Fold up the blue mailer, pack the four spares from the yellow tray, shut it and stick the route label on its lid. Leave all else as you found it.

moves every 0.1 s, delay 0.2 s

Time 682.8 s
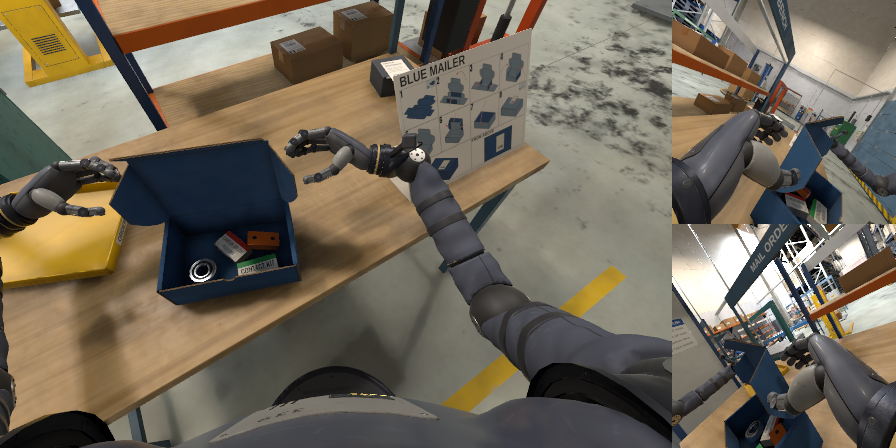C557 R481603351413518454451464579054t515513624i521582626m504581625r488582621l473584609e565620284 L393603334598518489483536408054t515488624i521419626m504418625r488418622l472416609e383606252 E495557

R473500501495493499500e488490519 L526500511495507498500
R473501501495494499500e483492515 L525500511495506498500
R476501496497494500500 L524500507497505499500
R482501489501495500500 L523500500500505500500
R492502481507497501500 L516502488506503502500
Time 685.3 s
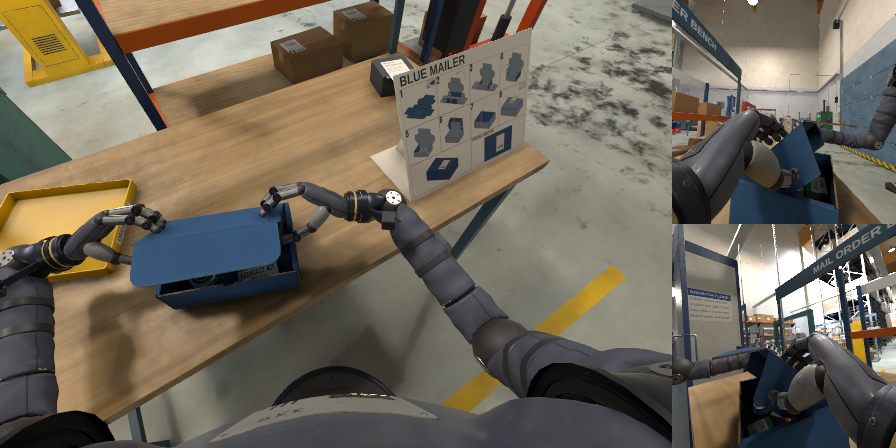C557 R471616324418535455444432548049t515516624i521580625m504579625r488577621l473575609e565626271 L414617316592537491465574442053t515487624i521420625m504418625r488418622l472416609e396619238 E495557

Rt500499500 L497507514515501503500
R505496503 L497508511511501503500
R516490510 L498510505505500501500
R517483513501503497500 L500509500
R507477511502507492500t500498500i500501500m500503500r500505500l500508500 Lt498503500
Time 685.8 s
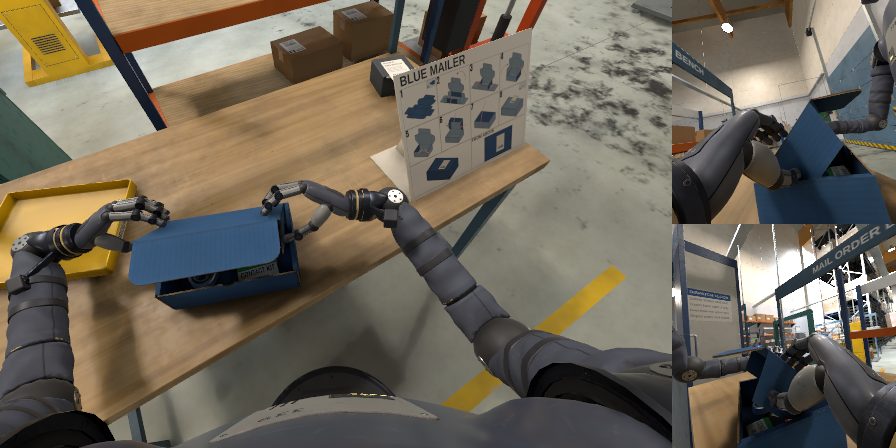C557 R473615325418535454444432548050t515515624i521580625m504579626r488577621l473575609e566626271 L412622323591542500461584462052t516486624i521419625m504418625r488418622l472416609e397618249 E495557

R498475509502511488500l500507500 L502504500t497506500
R494476508503512487500t500498500l500507500 Lt497508500
R496485504502507492500 Lt496509500i501504500
Lt495510500
Lt495511501i500505500
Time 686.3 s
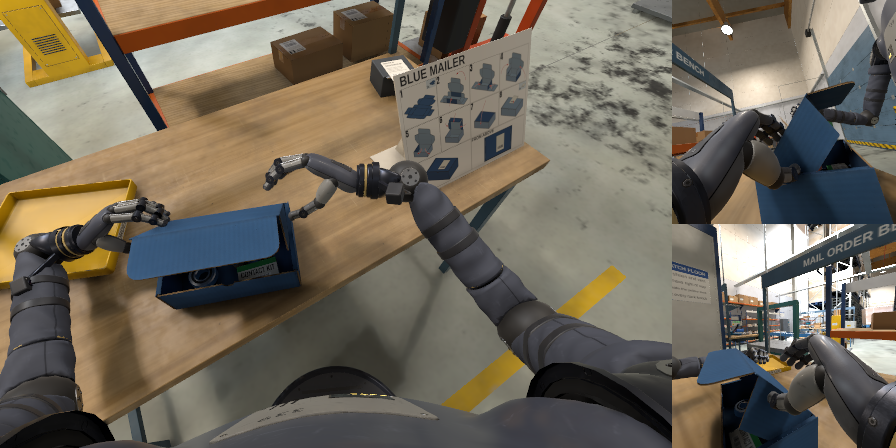C557 R474604331420551469441440554053t515513624i521581625m504581625r488582621l473583610e575621278 L412623323591542501461584462050t518482624i521416625m504418625r488418622l472416609e397618250 E495557

L500500501500500500500t494512501i500505500
Lt494513500i500505500
L500502500t493512500
Lt493512499i500504500
Lt492512499
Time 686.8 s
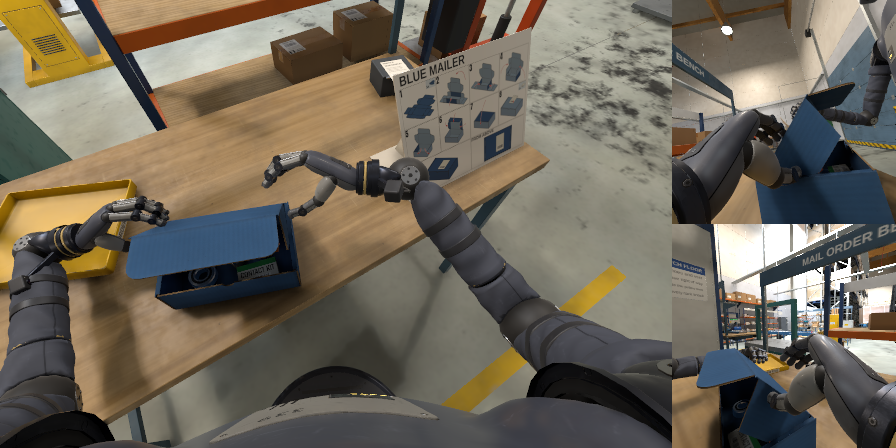C557 R474603331420551469441440554053t515513624i521581625m504581625r488582621l473584610e576621278 L412622323591542501461584462052t517485625i521419625m504418625r488418622l472416609e397618251 E495557

hold
R499498501500501499500 L501506500t491513499
R498495502500502497500 L502509500499500501500e498499498
R495490503501505493500 L503510500e497499498
R490484503502509489500 Lt490515498
R485481501503511486500 Lt489517498
R480483498503511486500 Lt489519498
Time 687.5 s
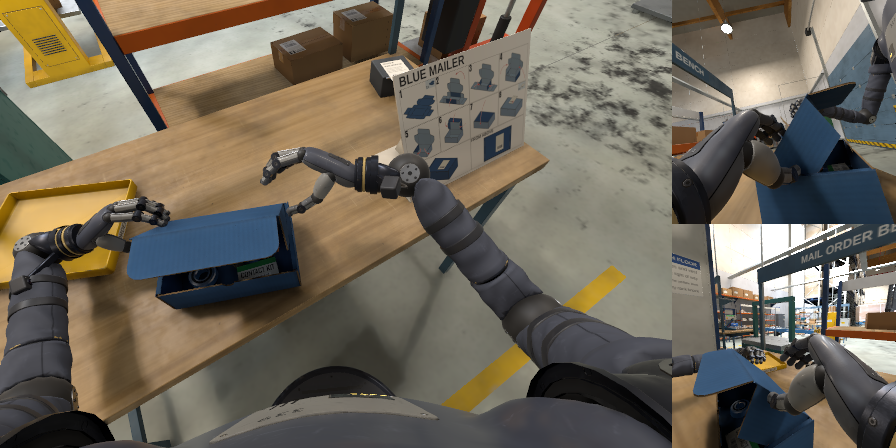C557 R473601332422556472440443556053t515513624i521581625m504581625r488582621l473584610e577619281 L412623324590543501461584462050t517483624i521418626m504418625r488418622l472416609e396617250 E495557

R475487493503511486500 Lt494512500i500502499r500503500l500503500
R471490489504511486500 Lt497502501i500504500m500501500r500505500l500505500
R468492486504512485500 Lt498494501i500506500m500503500
R466494483503512485500e456490521 Lt498492500i500509500m500504500
R465495481504512486500e454485522 Lt498498500i499508500m500502500
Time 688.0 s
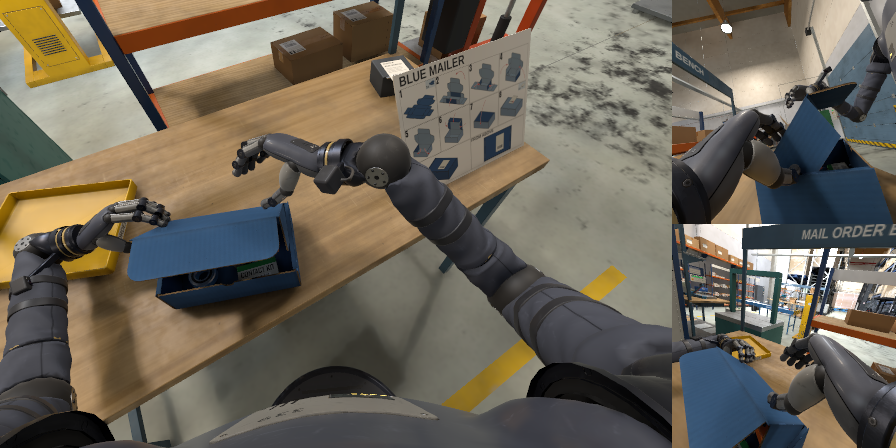C557 R463594329435575491439455565053t515513624i521581625m504581625r488582621l473584610e569614292 L412623323590543501461584462049t518482623i521417625m504418625r488420622l472419609e396617250 E495557

R464496479504512486500e447485516 Lt498501500i499509500m500504500r500505500l500505500
R464497478504511486500e445479516 Lt498503500i499508500
R464498478504511486500e449468520 Lt498504501i500506500m500502500
R465499479504512487500e449459519 Lt498505501
R465500479504512487500e447455514 Lt498506501i500504500m500499500
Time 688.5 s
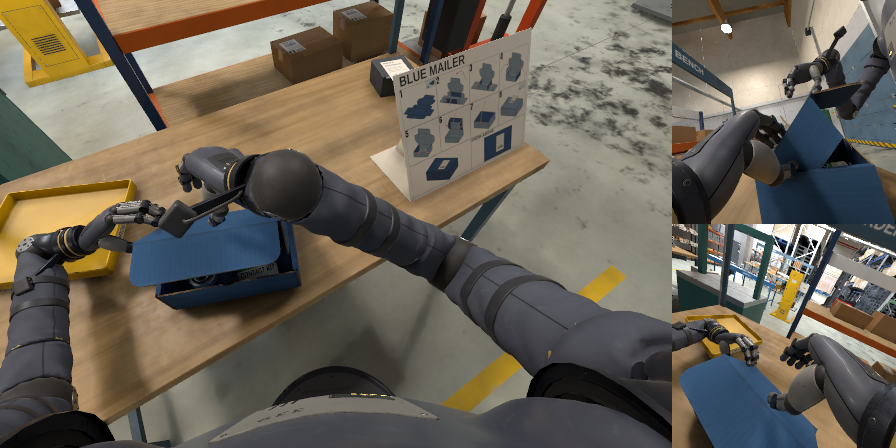C557 R444592319457590508444467576053t515513624i521581625m504581625r488582621l473584610e542607301 L412624323590543501461584462039t517476624i521419626m504424625r488426622l472425609e396617250 E495557

R468500481504511487500e449457506 Lt498507500
R481500488502507492500e469473501
hold
L502503500t498508501
Li500504499
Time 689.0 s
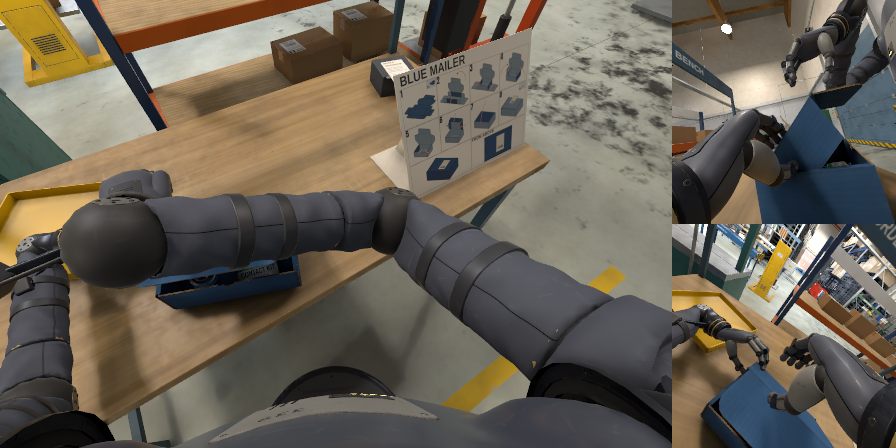C557 R429592310481596521454473584053t515513624i521581625m504581625r488582621l473584610e518586307 L413624323590543501461584462040t517476623i521419626m504423625r488427622l472426609e397618250 E495557

hold
hold
hold
R500504494502497497500e500493504
R500509487504494494500e500485508 L502504499
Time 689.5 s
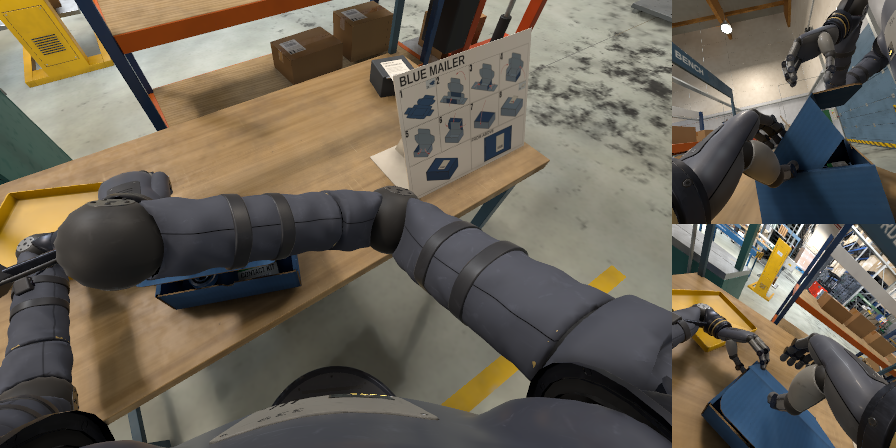C557 R429592309481596520454473584053t515513624i521581625m504581625r488582621l473584610e518586307 L412624323590543501461584462040t517477623i521419625m504423625r488427622l472426609e396617250 E495557

R501514487503495496500e502486508 L501505499
R502518491503498499500e505493506
R502521494504500502500e506507500 L502505500
R501521497506500505500
R501522499508500506500
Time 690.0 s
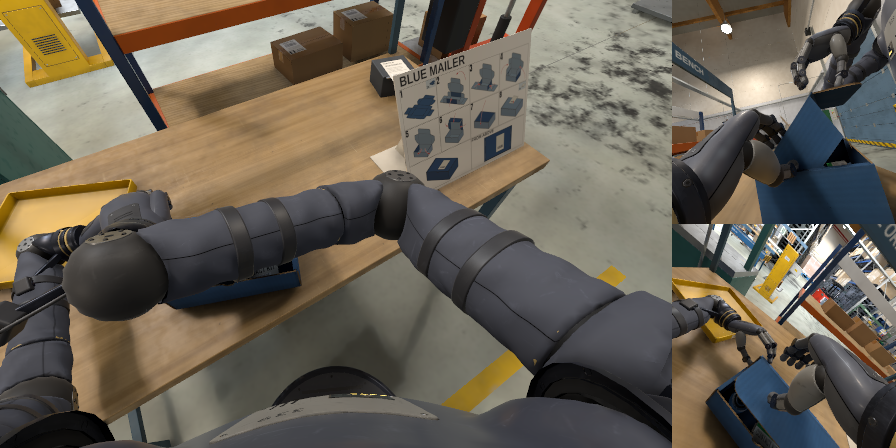C557 R429597305485596525447471580053t515513624i521581625m504581625r488582621l473584610e518581310 L412624323590543501461584462039t517476623i521419625m504423625r488427622l472426609e396617250 E495557

R501522502511500507500e511518496
R501521505513500509500e513524492 Lt497507501i500504500m500502500r500501500l500501500
R501520507514500510500e515526490 Lt497512501i500497500m500496500r500491500l500491500
R501520508514500510500e516526489 Lt497515501m500495500l501493500
R501520508514500509500e515526488 Lt496518501l501493500
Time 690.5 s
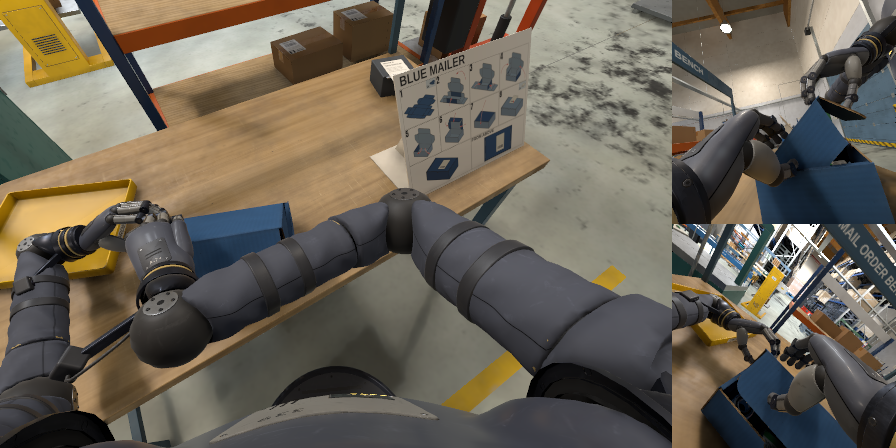C557 R430608305474587541452451573054t515512624i521581625m504581625r488582621l473584610e524590308 L412624324590543501460584462036t518475623i521423625m504424625r488428622l472426609e396617250 E495557

R501521504511500507500t500502501e513525486 Lt496520501l500497500
R501522500507500504500e512525483 Lt496522501
R503521499e512524482 Lt495524500
R506519498t499502500e513522483 Lt495525500
R510513498498501499500e515519485 Lt494527499
